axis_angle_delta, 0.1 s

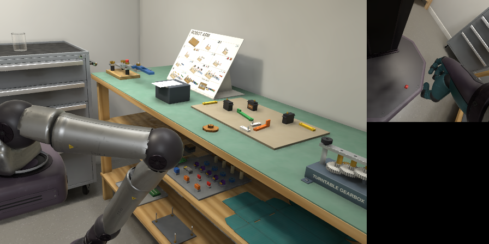R 177 31 459, 0 0 -100, -52 86 0, 15, tips 17 26 107, 17 68 107, 6 44 74, -10 40 66, -21 39 60. Base. Camera -28 -836 1301, 52 77 -36, 84 -55 4

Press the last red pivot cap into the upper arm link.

position: 0.0 0.0 -2.4; gripper: 1.5; thumb: 0.0 0.0 0.0; index: 0.0 0.1 0.0; middle: 0.0 0.0 0.0; ring: 0.0 0.0 0.0; little: 0.0 0.0 0.0
base: 0.0 0.0 0.0
